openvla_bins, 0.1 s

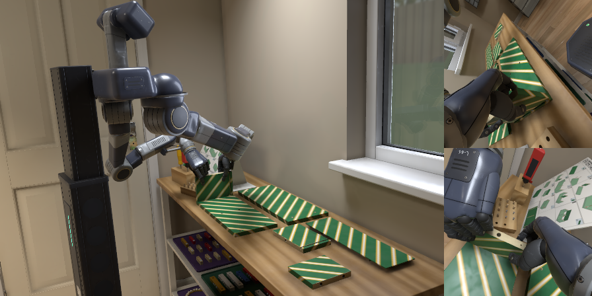R 0 129 1730, -16 98 10, -38 -15 91, 12, tips 16 26 124, 16 61 125, 6 45 62, -10 43 56, -22 42 51. L -88 147 1694, 32 90 29, -40 -15 91, 12, tips 13 -27 125, 16 -63 124, 7 -46 61, -10 -43 56, -22 -42 51. Base. Camera 1330, -6 -98 -20

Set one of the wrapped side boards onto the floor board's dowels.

127 120 127 128 128 128 52 128 128 128 128 128 128 128 127 129 128 129 127 127 129 127 128 121 126 128 128 128 55 128 128 128 128 129 128 128 129 129 128 127 129 127 127 127 128 128 128
